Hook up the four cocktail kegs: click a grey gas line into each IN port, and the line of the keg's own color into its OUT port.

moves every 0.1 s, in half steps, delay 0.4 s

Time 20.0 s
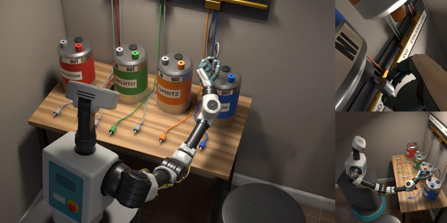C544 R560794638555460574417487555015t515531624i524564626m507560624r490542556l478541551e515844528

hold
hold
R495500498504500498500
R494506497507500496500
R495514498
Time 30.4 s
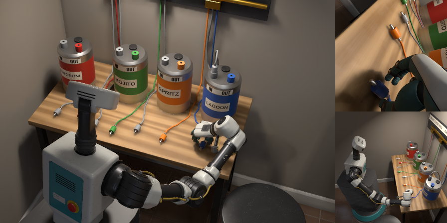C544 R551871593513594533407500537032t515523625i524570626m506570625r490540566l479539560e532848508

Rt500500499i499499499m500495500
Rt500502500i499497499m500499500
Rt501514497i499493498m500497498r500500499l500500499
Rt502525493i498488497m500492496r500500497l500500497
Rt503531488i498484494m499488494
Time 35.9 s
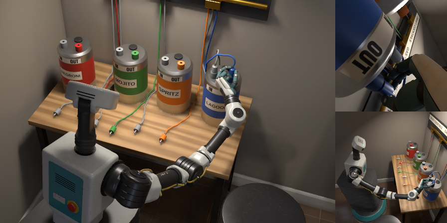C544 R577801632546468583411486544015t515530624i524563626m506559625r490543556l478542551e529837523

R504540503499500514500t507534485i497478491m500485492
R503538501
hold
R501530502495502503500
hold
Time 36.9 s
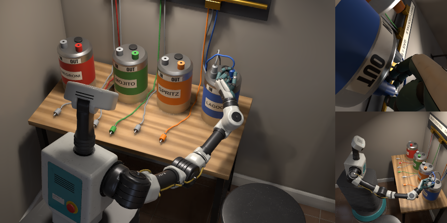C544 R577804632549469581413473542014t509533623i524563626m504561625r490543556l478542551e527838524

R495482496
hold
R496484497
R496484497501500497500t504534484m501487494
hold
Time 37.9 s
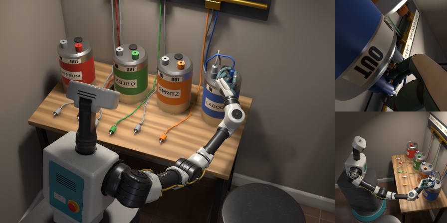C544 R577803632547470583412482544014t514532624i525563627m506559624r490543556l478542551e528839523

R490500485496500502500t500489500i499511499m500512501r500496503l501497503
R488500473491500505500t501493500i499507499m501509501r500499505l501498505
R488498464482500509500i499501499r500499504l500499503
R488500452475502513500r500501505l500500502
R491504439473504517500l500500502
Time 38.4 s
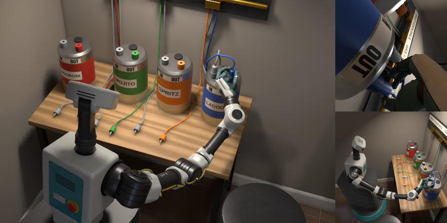C544 R577802631547469582412482544026t514526624i525569626m505565624r490543556l478541551e528839523

R492512430469504519500r500500503
R496518423467502520500r500500502l501500502
R500524419466502520500
R502530415466502520500r500499501l500500502
R503534412467502520500r500499501
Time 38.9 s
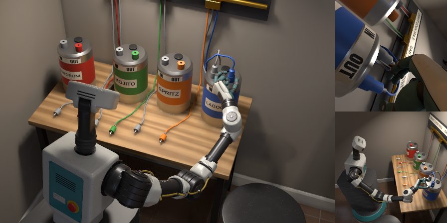C544 R575804621551486585414482548040t515519624i523575625m506574625r490541563l478539556e532846512

R506540409467502520500l500500501
R509544409467502520500
R511548410466502520500
R512552412466504520500
R512554412467504520500
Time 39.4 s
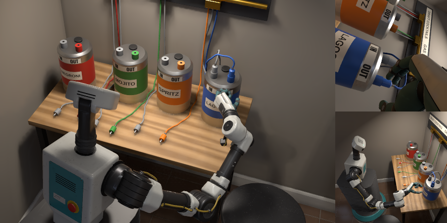C544 R575812600553520583419483556040t515519624i523575625m506574625r490540566l478539559e542848491

R512556417467504520500
R512558421467502520500
R515560426467502520500
R515562431467504520500
R514560441466504518500
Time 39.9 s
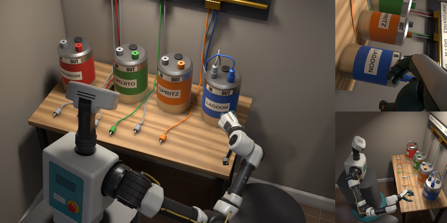C544 R579827576548552571423486563040t515519624i523575625m506574625r490540566l479539559e550842467

R510562447465504519500
R510560459465502519500
R508560468467502520500
R505552479471504518500
R501542488479502511500
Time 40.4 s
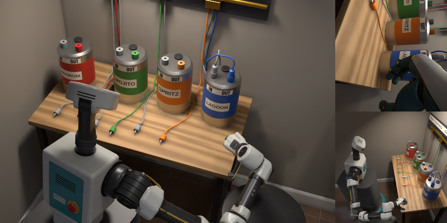C544 R582844557539577551427492568040t515519624i523575625m506574625r490540566l479539559e553835454

R499526494488502507500
hold
R497500499
hold
hold
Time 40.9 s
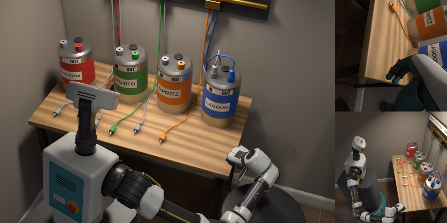C544 R584858549527592530429498571040t515519624i523575625m506574625r490540566l479539559e552838459

B499502504
B496509515
B492520531
B487529547
B484536558
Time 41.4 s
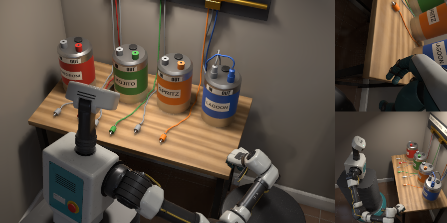C544 R584861549526593526430499571040t515519624i523575625m506574625r490540566l479539559e552839460

B481540566
B481541568
B481540567
B483537560
B486531550
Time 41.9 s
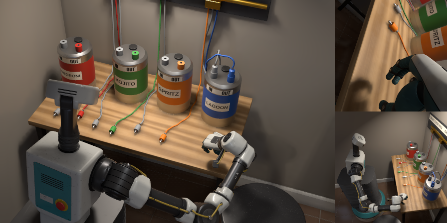C544 R556861573521593530419499559040t515519624i523575625m506574625r490540566l479539559e541839477

B490523538
B495512521
hold
hold
hold
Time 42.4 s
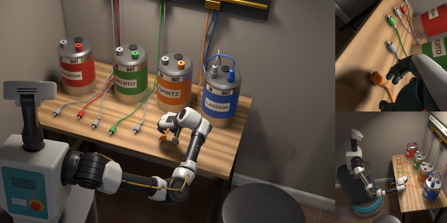C544 R511861598514593534408500540040t515519624i523575625m506574625r490540566l479539559e516839502

hold
hold
hold
hold
hold
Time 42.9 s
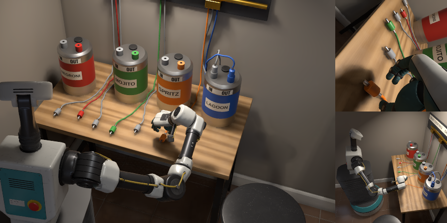C544 R507862600513593534408499538040t515519624i523575625m506574625r490540566l479539559e512839506

R499510503498500501500
R498526508494500501500
R499538512492500502500
R501540511492502502500t500505500i500496500m501495500
R501534506
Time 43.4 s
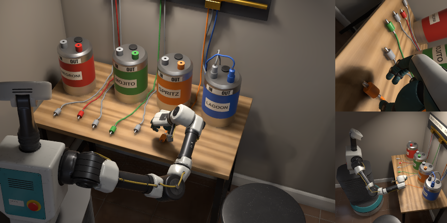C544 R507862600513593534407499538040t515519624i523575625m506574625r490540566l479539559e512839506

R499526503i500496500m500495500
R500516500t500503500i500496500m500495500
R498510501t500503500i500496500m500495500
Rt500503500i500496500m500495500
R497498499t500504500i500496500m500494500
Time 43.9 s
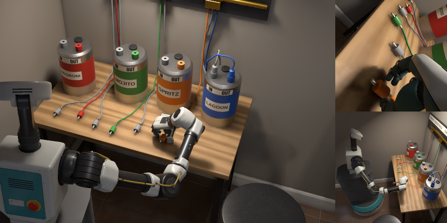C544 R507871603512595529408500539032t515523624i523571625m507569625r490540566l479539559e508843510

Rt500504500i500496500m500494499
Rt500499500i500496500m500500499
Ri500496500
Rt500502499i500501500m500498499
Rt501514497i499497499m499493498r500500499l500500499
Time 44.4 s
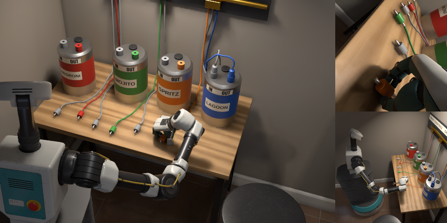C544 R507874603512595529408500539022t515527624i523565625m507563626r490540566l479539559e507844511

R499484498t502519495i499494498m499491497r500500497l501500497
R497462499502500499500t502520494i499492497m499490496
R498430501511500494500t502519494i499490497r500500497l501501497
R498404501524502490500t501519494m500491496r500500497
R497388504534504487500t501519494i498489497m500491496r500500497l500500498
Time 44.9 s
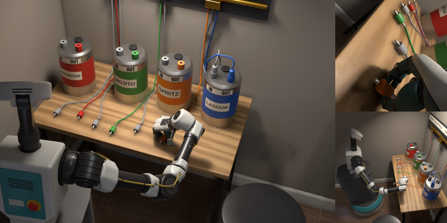C544 R507874603512595529408500539020t515527624i523563625m506562625r490540566l479539559e507844510

R498384508538504487500t501520494r500500497l500500498
R499386514538504487500t502523492i498488496m500489495r500500497l500500498
R500390521538504487500t503525491i498487495m500488495l500501498
R500396525539504484500t503526490i498486495m500488494r500501498l500501498
R502400529539504484500
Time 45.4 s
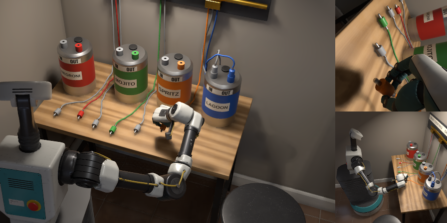C544 R507853605519587544409500540017t515529624i524563625m506560625r490540561l479539555e512838506

R503404532539502484500l500501499
R505410536540502486500r499501499
R505416540538504487500
R506422542538504487500
R508428545539504484500r500501499
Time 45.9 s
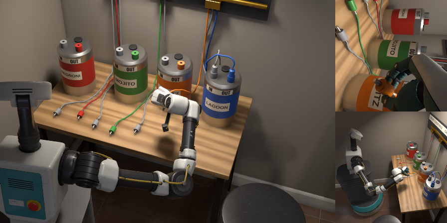C544 R508826612531565569410498543016t515530624i524562625m507560625r491541557l479541552e519829502

R510436549539504484500
R511444551539504484500
R514450552540504486500
R516456552540504486500
R518464556539504484500
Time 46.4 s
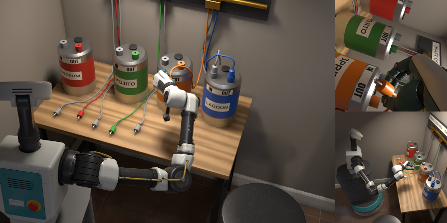C544 R511806624540534585411495544016t515530624i524562625m507560625r490542556l478541551e517829507

R517474559537504485500
R519480558537504485500t504526491m499487494r500501499
R519488553535504486500
R520496546534504487500
R517500541526504489500
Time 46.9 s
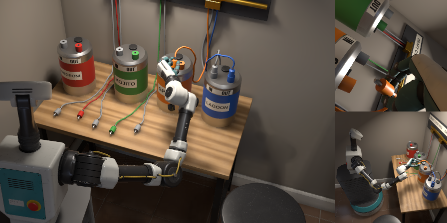C544 R516794638545499589411491545016t515530624i524562625m507560625r490542556l478541551e509835519

R516504535516504492500
R510500524509502495500
hold
R498494501502502499500
R498494496
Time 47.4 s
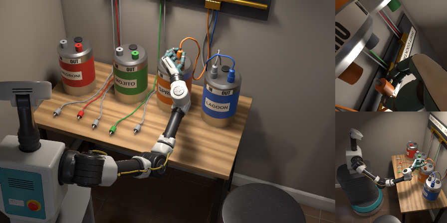C544 R522792651546472584411488544016t515530624i524562625m507560625r490543556l478541551e496840534

hold
R496498497501500497500
R498506496504500495500
R502516495510500493500
R502522495509500495500
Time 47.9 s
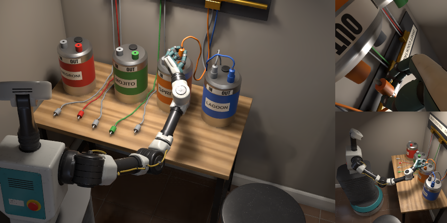C544 R523793653547469583412488545016t515530624i524562625m507560625r490543556l478541551e493840537

R500520496
R496516497
R496516497
R497516499
R499514498
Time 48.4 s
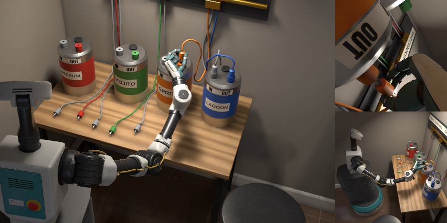C544 R524797653545464581411488544016t515530624i524562625m507560625r490543556l478541551e492842537

R499510498
hold
hold
R500514500500500504500t506530488i497484494m499485492
R500522500503500510500t506532486i496483493m499484491
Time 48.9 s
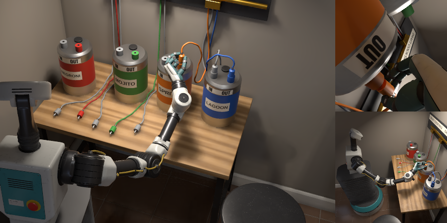C544 R524800652545463581411488544016t515530624i524562625m507560625r490543556l478541551e490843536

R500528500502502512500t506533486i496482493m498483491
R500528500502502512500m498483491
R501532502500500513500t508533486
R499534503500500513500
R499534503t508533485i499484494m501483491
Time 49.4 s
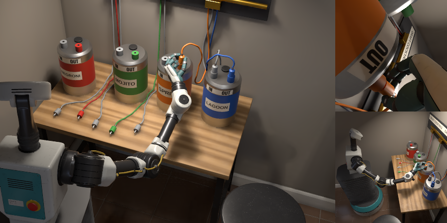C544 R524802652547463580412484544016t514530624i523562625m507560625r490543556l478541551e489844536

R501534502
hold
hold
R500512500494502497500
R500500500494502492500
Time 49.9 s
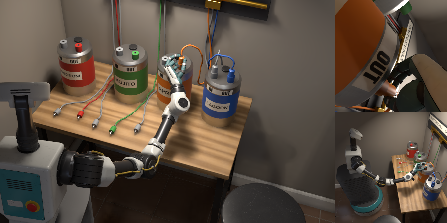C544 R524804653549464579413475543015t509532623i523562625m505562626r490543556l478541551e487846537

R499488498493502488500
R496480497493500488500
R496480497495500491500
Rt505532485m499484492
hold
hold
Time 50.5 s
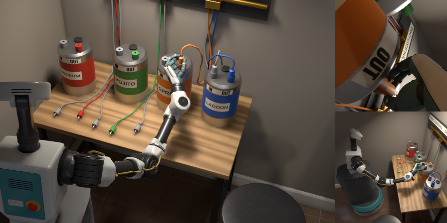C544 R524803653548464580412480544015t512532623i524563625m506561625r490543556l478541551e488845536

R495488496t501517494i498491497m501493497
R495490496t501500500i500499500m501500500
R495492496t500498500i500502500m501503500
R495492496t500497500i500504500m500505500
R492494489498498501500t499491500i500510500m500512501r500499502l500499502
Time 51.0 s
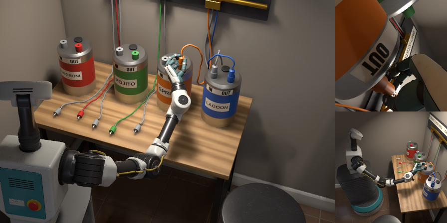C544 R524803652547465581412485545014t514532623i524563625m504559624r490543556l478541551e490845535

R487496480495496503500t500489500i499510500m500511501r500498506l501497503
R482496475488494504500t501492500i499505500m501508500r500498506l501498505
R481494472480490506500t501497501r500497504
R476498467472486508500r500499504l500500502
R471504463469484510500r500501503l500500502
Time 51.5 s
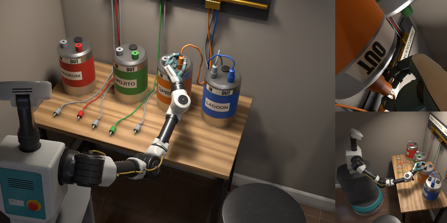C544 R523802651547464581412485544026t514526624i525569625m505566625r490543556l478541552e490845535

R464510462466482509500t500501500r500501503
R462514462464482510500l500500502
R459518461464484508500
R456524460464486508500l500500502
R454530461464486508500
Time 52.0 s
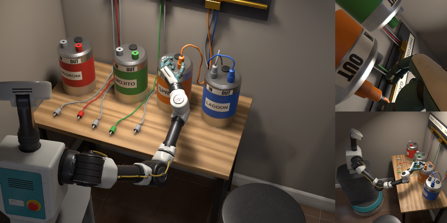C544 R518803645540482590409487539040t515519625i524574625m506574625r490540564l479539557e498845526

R453532462464486508500
R451538463463488506500
R449542464463490506500
R449544464461494507500
R450546465461494507500
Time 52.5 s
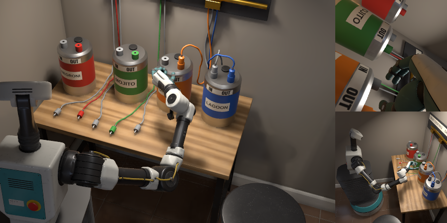C544 R507810635528514595405491530039t515519624i524574625m506574625r490540566l478539560e507841517

R449550468460496505500
R450554470463498506500
R452556473461500507500
R457556475461502507500
R459556479461504507500
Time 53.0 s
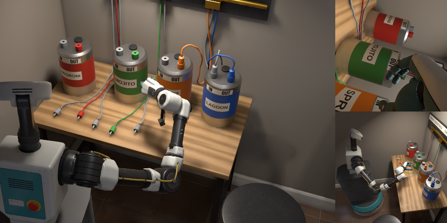C544 R495823626520546587403494525039t515519624i524574625m506574625r490540566l478539560e508840515

R463556481462506509500
R467556484462506509500
R473556487464506508500
R477556492464508510500
R483552493464510510500
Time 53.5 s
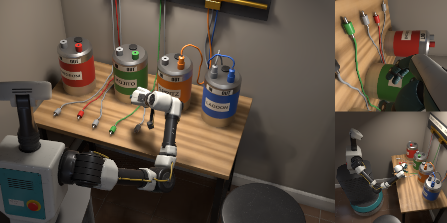C544 R483840619517573566404497527039t515519624i524574625m506574625r490540566l478539560e502845519

R489544497472508508500
R495534498482504505500
R496518497
R496504497496500502500
hold
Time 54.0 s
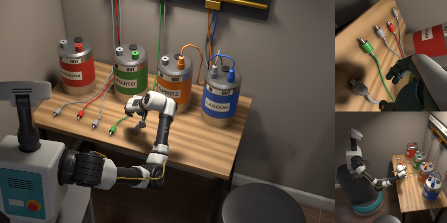C544 R477855615513592538406499534039t515519624i524574625m506574625r490540566l478539560e494849526

hold
hold
hold
R499496498
R502496499
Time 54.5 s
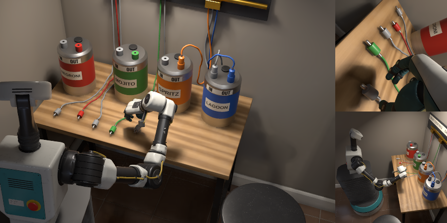C544 R476861615511595529407499536039t515519624i524574625m506574625r490540566l478539560e492850527

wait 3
R498512501
R499530503
R500544504499502498500
R501544506t500505500i500495500m500496500
R500536504
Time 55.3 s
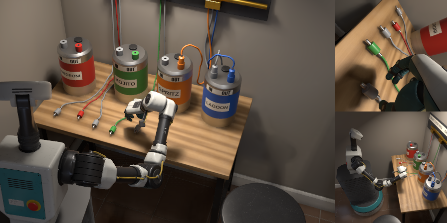C544 R477861615511595530407499536039t515519624i524574625m506574625r490540566l478539560e492849527

R499526503t500505500i500495500m500496500
R498516501t500505500i500495500m500496500
R498510501t500504500i500495500m500496500
Rt500504500i500495500m500496500
Rt500505500i500495500m500496500
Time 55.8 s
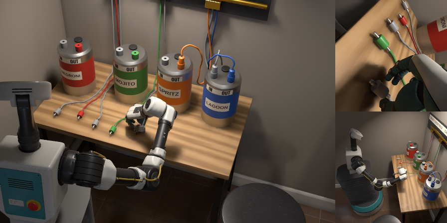C544 R477871616511595529407500537033t515523624i524570625m506571625r490540566l478539560e490852526

Rt500499500i500499500m500496501
R499498498m500496500
Rm500495500
Rt501513497i499493498m500497498r500500499l501500499
Rt502523494i498489497m500494497r500500497l501500497
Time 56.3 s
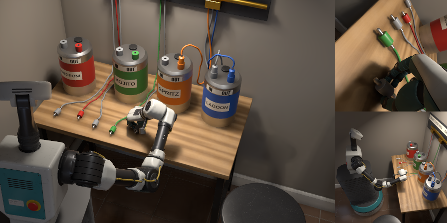C544 R477874617512595529407500537022t515528625i524564626m506565625r490540566l478539560e489853525

R499484498t501518495i499492498m500496497
R499462498504500498500t502518494i499490497m500494497r500500497l501500497
R497430499512502496500t503520493i498488496m500492496r500500497l501500497
R499402498524502490500
R501386502534504487500i497487496r500500497l500500498
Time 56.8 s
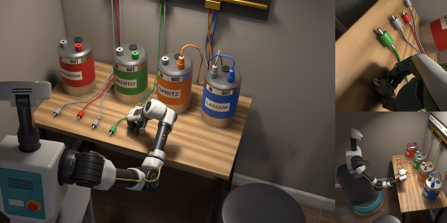C544 R478874617512595529407500537018t515529624i524563625m506562625r490540565l479539559e489853525

R506384506538504487500t503520494m499491497l500500498
R507388510538504487500t504522492i498486495m499491496r499501497l500501498
R509392513538504487500t504525491i498484495m500490496l500501498
R511396517540504486500t504527490i497483494m500489495
R515400519539504484500r500501499l500501499
